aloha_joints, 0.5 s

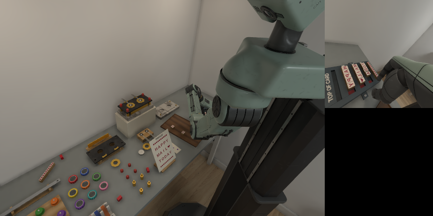R joints 90 29 73 -45 -103 95, -75 -584 107, -13 -8 -99, -97 22 11, 15, tips 20 32 148, 21 80 150, 8 52 89, -13 49 79. Torso joints 754. Base. Camera 328 411 931, -5 -79 -62, -100 2 5
[1.575, 0.512, 1.270, -0.783, -1.790, 1.650, 0.13, 0.020, 0.032, 0.148, 0.021, 0.080, 0.150, 0.008, 0.052, 0.089, -0.013, 0.049, 0.079, 0.754, 0.000, 0.000, 0.000]

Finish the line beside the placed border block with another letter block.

[1.482, 0.393, 1.471, -0.721, -1.744, 1.126, 0.13, 0.020, 0.033, 0.148, 0.021, 0.080, 0.150, 0.007, 0.052, 0.089, -0.013, 0.049, 0.079, 0.754, 0.000, 0.000, 0.000]
